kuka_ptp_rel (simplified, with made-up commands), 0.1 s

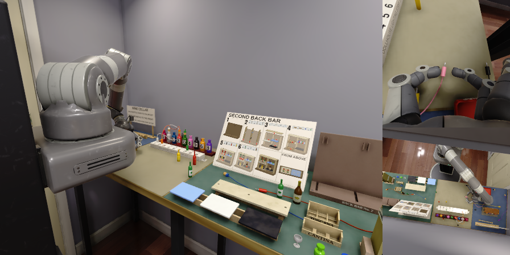R joints -45 72 23 63 -77 115 -151, 423 383 906, -6 -71 -70, -99 -7 15, 23, tips 0 -24 158, 30 125 157, 0 22 160, -30 125 157. Torso joints 861. Base. Camera -106 -501 1275, 73 64 -25, 66 -75 1

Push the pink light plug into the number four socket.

PTP_REL {A1 -0.02, A2 0.18, A3 -0.02, A4 -0.04, A5 0.04, A6 -0.18, A7 0.17}
GRIP(23.6)
